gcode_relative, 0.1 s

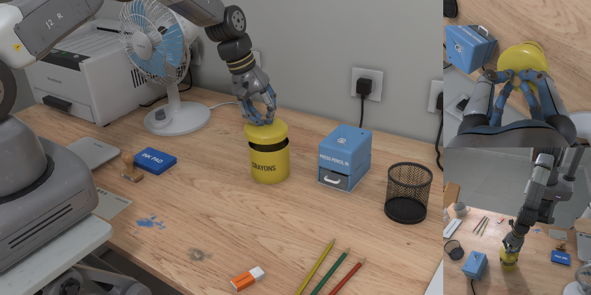R 544 -113 158, 16 -25 -96, 23 95 -21, 14, tips 0 -15 123, 12 0 122, 0 13 122, -16 0 123. Camera -177 -645 628, 63 59 -51, 63 -77 -11

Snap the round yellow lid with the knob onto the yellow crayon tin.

G91 G1 X3.0 Y0.1 Z-1.6 A0.0 B0.0 C0.0 S0.0
